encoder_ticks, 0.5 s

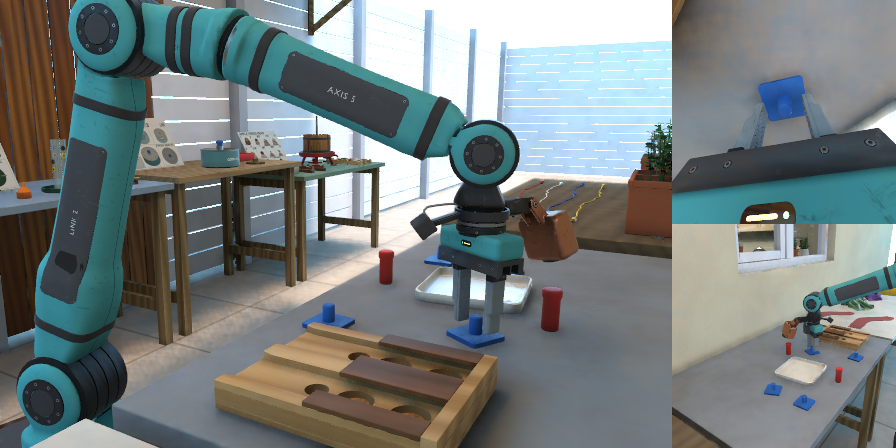R joints -28 10 102 0 68 -46, 658 313 29, 0 0 -100, -96 28 0, 46. Camera 1029 -352 304, -68 71 -19, 72 69 0
1733,2159,3210,2047,2821,1525,46

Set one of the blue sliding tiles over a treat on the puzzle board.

1734,2157,3205,2047,2830,1525,9
